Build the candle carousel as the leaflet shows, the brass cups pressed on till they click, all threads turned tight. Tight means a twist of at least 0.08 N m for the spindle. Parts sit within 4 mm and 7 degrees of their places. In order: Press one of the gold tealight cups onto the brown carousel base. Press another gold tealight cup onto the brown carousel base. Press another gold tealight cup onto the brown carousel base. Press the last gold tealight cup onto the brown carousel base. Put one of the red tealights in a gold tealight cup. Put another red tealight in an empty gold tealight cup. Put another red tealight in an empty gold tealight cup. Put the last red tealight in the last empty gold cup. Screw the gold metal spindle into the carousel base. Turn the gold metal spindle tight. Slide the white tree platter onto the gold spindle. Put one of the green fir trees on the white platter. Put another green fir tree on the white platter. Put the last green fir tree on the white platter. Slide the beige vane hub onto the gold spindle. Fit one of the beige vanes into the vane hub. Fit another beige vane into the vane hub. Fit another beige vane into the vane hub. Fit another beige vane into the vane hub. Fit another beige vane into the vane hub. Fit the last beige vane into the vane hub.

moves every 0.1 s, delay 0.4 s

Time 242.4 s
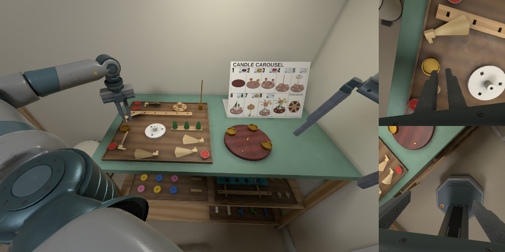C543 R573568299475596508560522424128e645536239 L423625394500600499593500538017e367556330 E540543

hold
hold
hold
L501498499
hold
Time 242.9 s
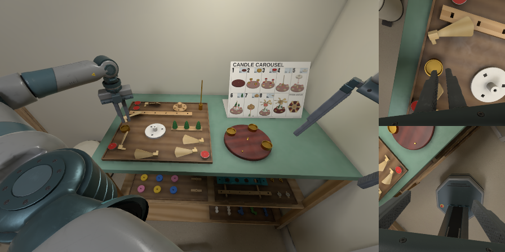C543 R573568299475596508560522423128e645536239 L421626394500600500592500538017e366556328 E540543

hold
L500507499
L500515500
L499524500
L499527500
L499526499500501501500
L500520499
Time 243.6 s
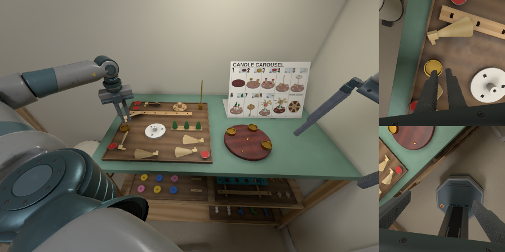C543 R573568299475596508560522423128e645536239 L421627394500600500592500538017e366556329 E540543

L500512499
hold
hold
hold
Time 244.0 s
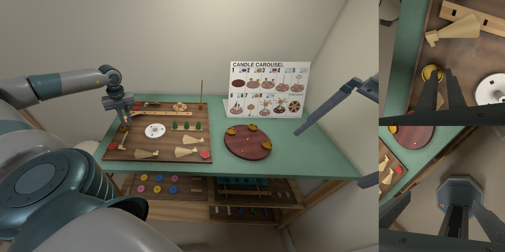C543 R573568299475596508560522423128e645536239 L421635394500600500592500538017e367555330 E540543

L500499499500500500483
hold
hold
hold
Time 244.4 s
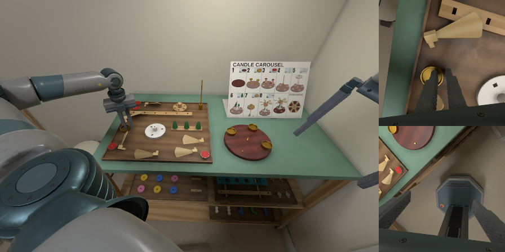C543 R573568299475596508560522424128e645536239 L421638395499600500593501538017e368555330 E540543

L500497499
L500488499
L502476498
L513464495
L527458492
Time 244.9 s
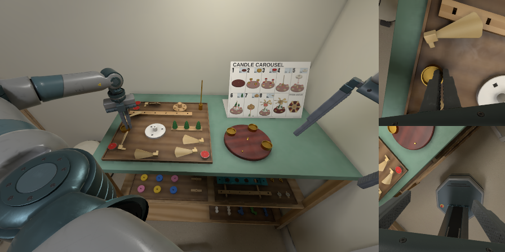C543 R573568300475596508560522423128e645536239 L421638395499600500593501538006e368555330 E540543

L544464487
L556475484500500500500
L563485482
L566490481
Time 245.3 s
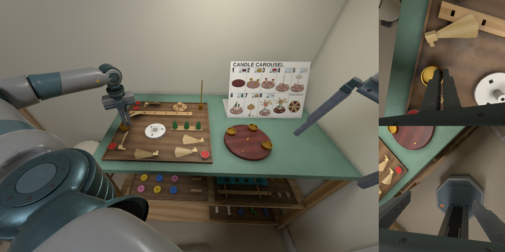C543 R573568299475596508560522423128e645536239 L422632394500600500593501538006e367555330 E540543

L567492480
L567494480
L568495481
Re500502501 L568497481e545496539
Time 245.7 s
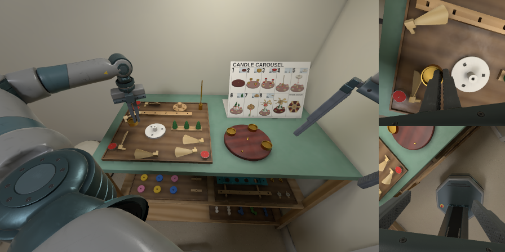C543 R573568300475596508560522423128e645536239 L439623390499600500593501538006e372554337 E540543

L568498480e549494539
L567498480
L567498480500500499500
L567498480
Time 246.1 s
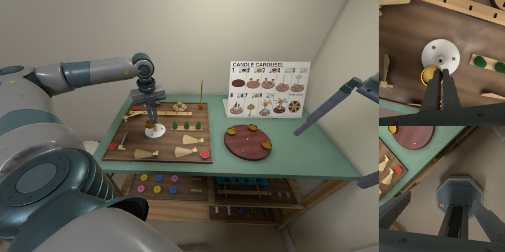C543 R572568299475596508560522423128e645536239 L461621384499600500593501538006e384554350 E540543

L567498481
L568499481e566497529
Re500500500 L568499481e567495525
L568500480
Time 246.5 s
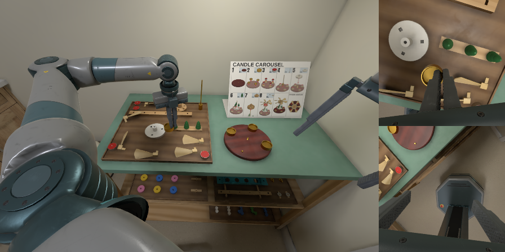C543 R572568299475596508560522423128e645536239 L483621378499600500593501538006e400552362 E540543

L567502480
L567503480
L567505481
L567507481e570502506
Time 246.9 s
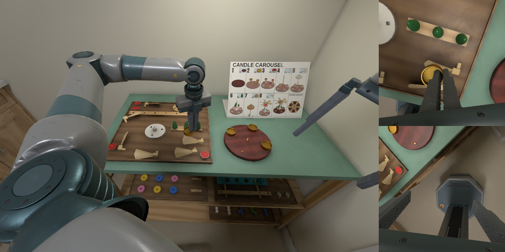C543 R572568299475596508560522423128e645537239 L506621372499600500593501538006e422552372 E540543

L566510481
L565512481
L560513482
L553513484
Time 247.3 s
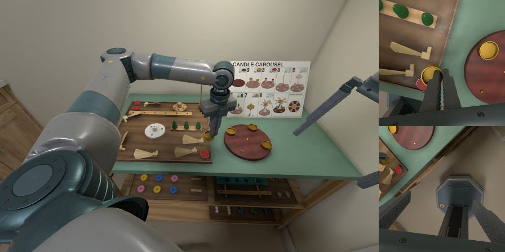C543 R572568299475596508560522423128e644536239 L528622366499600500593501538006e445551378 E540543

L541510488
L529508491
L516504495
hold
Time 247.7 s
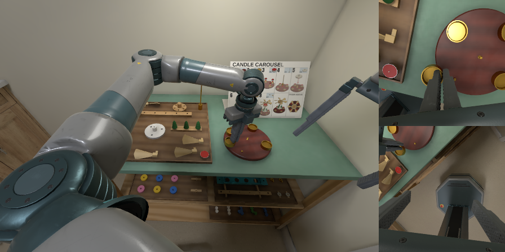C543 R572568299475596508560522423128e644536239 L550626361499600500593501538006e468553378 E540543

hold
hold
hold
hold
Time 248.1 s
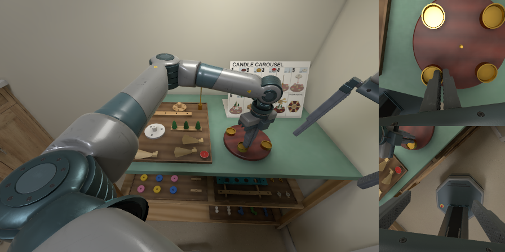C543 R572568299475596508560522423128e644536239 L562629357499600500593500538006e479555376 E540543

L499499499
L498499499
hold
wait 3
L499504500
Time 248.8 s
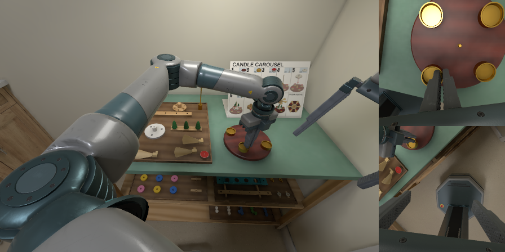C543 R572568299475596508560522424128e644536239 L562630357500600500593500538006e479555376 E540543

L500509500
L500513500
L500513499
L500514499
L499515499
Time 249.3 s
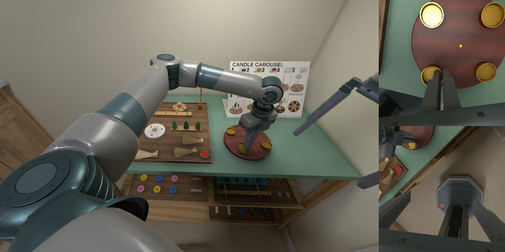C543 R572568299475596508560522423128e644536239 L562630357500600500593500538006e479555376 E540543

L499515499
L499516499
L499516499
hold
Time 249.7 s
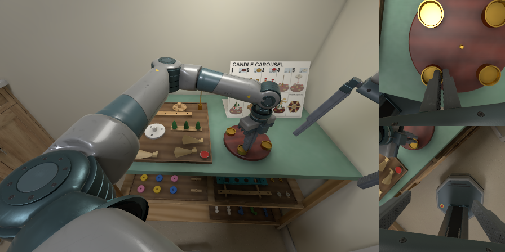C543 R572568299475596508560522423128e644536239 L562635357500600500593500538006e479558376 E540543

L499510499
L499505499
L499500499
L499496499
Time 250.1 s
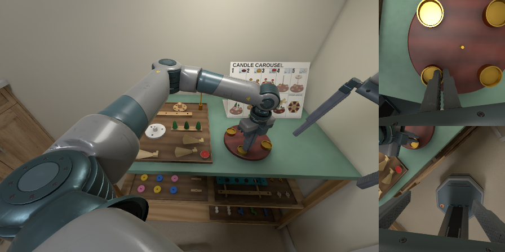C543 R572568300475596508561522424128e645536240 L563636358500600501593499538006e480559377 E540543

hold
L499495499
hold
hold
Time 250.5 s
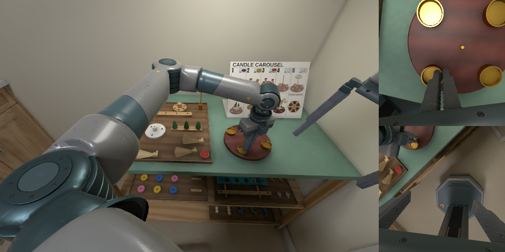C543 R572568300475596508560522423128e645536240 L562635358500600500593500538006e480559376 E540543

L500497499
L500499499500499500511
hold
hold
hold
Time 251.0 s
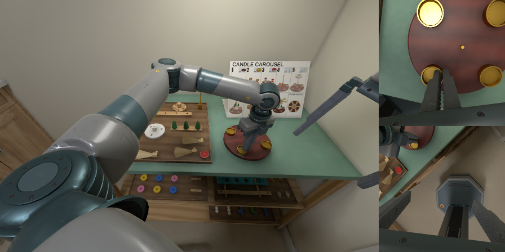C543 R572568299475596508560522423128e644536239 L562635357500600500593500538006e479559376 E540543

L499499500
L499489499e501493500
L495479499500500500538e497487501
L478477496e481485505
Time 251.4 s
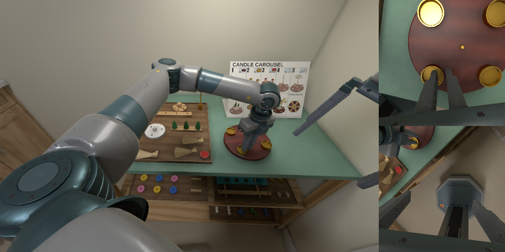C543 R572568299475596508560522424128e644536239 L562635357500600500592500538017e480559376 E540543

L457482493
L440488491
L433491491
L431494490
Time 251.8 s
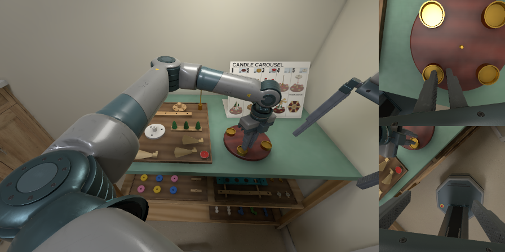C543 R572568299475596508560522423128e644536239 L561632357500600500592500538034e479557376 E540543

L431495490
L436496490
L443496491
L455497493
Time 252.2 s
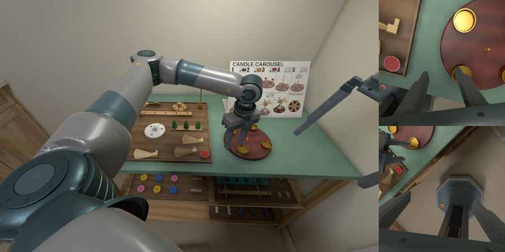C543 R572567299475596508560522424128e644536239 L543627355500600501592499538055e464553378 E540543

L468497494
L482498496
hold
L497499499500500500500
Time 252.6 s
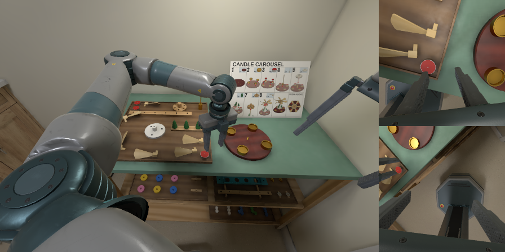C543 R572567299475596508560522424128e644536239 L522626352500600500592499538055e443553378 E540543

Le500498500
hold
hold
hold
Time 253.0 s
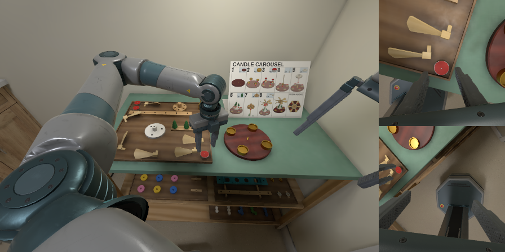C543 R572567299475596508560522423128e645536239 L516625351500600500592500538055e435553376 E540543

L501507499
L501516499
L501525498
L501528498
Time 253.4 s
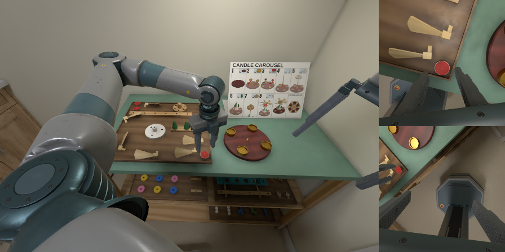C543 R572568299475596508560522423128e645537239 L516626351500600500592500538055e435554376 E540543

L501526498
L500521498
L500513499
L500505499
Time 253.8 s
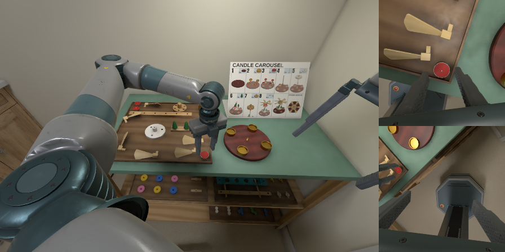C543 R572568299475596508560522423128e645537239 L516632351500600500592500538055e435556376 E540543

L500500499500501500500
hold
L500499499500500500460
L500499499500500500460
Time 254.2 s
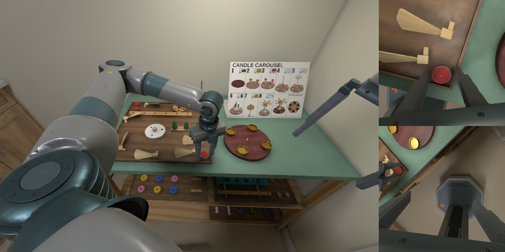C543 R572568299475596508560522423128e645537239 L516639351500600500592500538055e436560376 E540543

L500499499500500500462
hold
L500494499
L502484500e504490501
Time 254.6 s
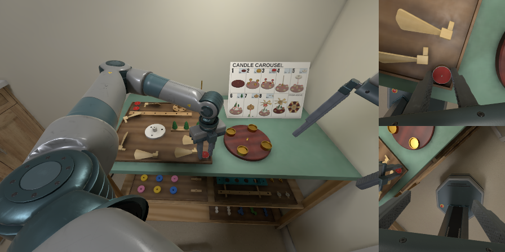C543 R572568299475596508560522423128e645537239 L516639351500600500593500538036e436561376 E540543

L510474505e511485502
L523465513e521481504
L536465522e531482504
L545470528e539485505
L550477532e544490504
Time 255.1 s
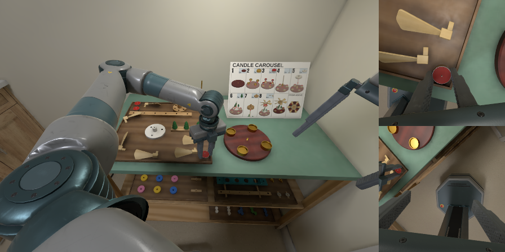C543 R572568299475596508560522423128e645536239 L516637351500600500593500538036e436560376 E540543

L553484533e548493502
L554490534e549496501
L555495534
L556496535
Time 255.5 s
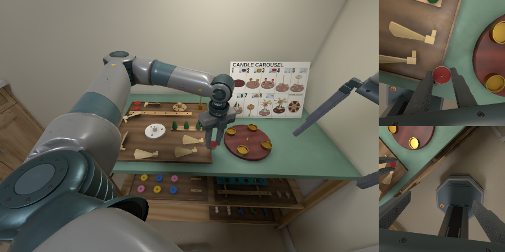C543 R572568299475596508560522423128e645536239 L526626358500600499593501538036e444553378 E540543

L555501535
L555503535
L555505535
L552507532
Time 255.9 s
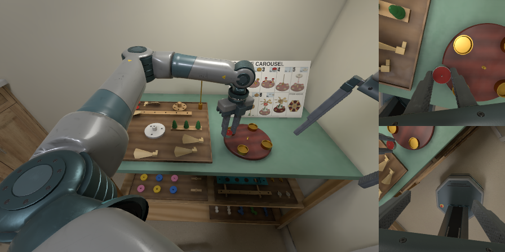C543 R572567299475596508560522424128e644536239 L544622369499600499593501538036e460550378 E540543

L546509529502499499500
L537510524
L527509518
L517506511
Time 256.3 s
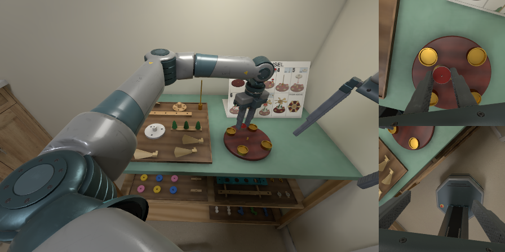C543 R572568299475596508560522423128e644536239 L563623381499600498593501538036e478552376 E540543

L508503506
L503501502
hold
hold
